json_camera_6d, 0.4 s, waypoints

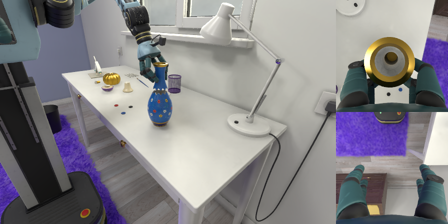R -226 -70 138, -2 89 46, 77 -28 57, 112, tips 19 -66 131, 19 66 131, -19 66 131, -19 -66 131. L -42 -126 634, 30 93 21, -64 36 -68, 29, tips 18 21 130, 19 -24 131, -19 -6 126, -19 6 126. Camera 371, 2 -89 -46
{"right": {"position": [-0.226, -0.070, 0.138], "rotation": [-0.638, -0.364, 0.679, 0.770, -0.280, 0.573], "gripper": 0.112, "thumb": [0.019, -0.066, 0.131], "index": [0.019, 0.066, 0.131], "middle": [-0.019, 0.066, 0.131], "ring": [-0.019, -0.066, 0.131]}, "left": {"position": [-0.042, -0.126, 0.634], "rotation": [0.712, -0.068, -0.699, -0.636, 0.360, -0.683], "gripper": 0.029, "thumb": [0.018, 0.021, 0.130], "index": [0.019, -0.024, 0.131], "middle": [-0.019, -0.006, 0.126], "ring": [-0.019, 0.006, 0.126]}}

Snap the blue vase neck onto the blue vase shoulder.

{"right": {"position": [-0.226, -0.070, 0.138], "rotation": [-0.638, -0.364, 0.679, 0.770, -0.280, 0.573], "gripper": 0.112, "thumb": [0.019, -0.066, 0.131], "index": [0.019, 0.066, 0.131], "middle": [-0.019, 0.066, 0.131], "ring": [-0.019, -0.066, 0.131]}, "left": {"position": [-0.044, -0.126, 0.634], "rotation": [0.759, -0.090, -0.644, -0.569, 0.389, -0.725], "gripper": 0.014, "thumb": [0.018, 0.003, 0.124], "index": [0.018, 0.006, 0.119], "middle": [-0.019, 0.004, 0.121], "ring": [-0.019, -0.004, 0.122]}}
